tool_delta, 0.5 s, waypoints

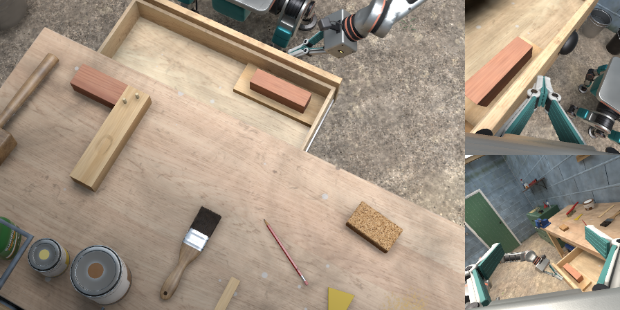R -155 1010 1032, 61 7 -79, -77 28 -57, 144. L 129 1496 851, -71 71 4, 5 0 100, 0. Camera 2305, -2 93 35, 100 2 0

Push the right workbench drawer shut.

R500500500 L516429531515513487500
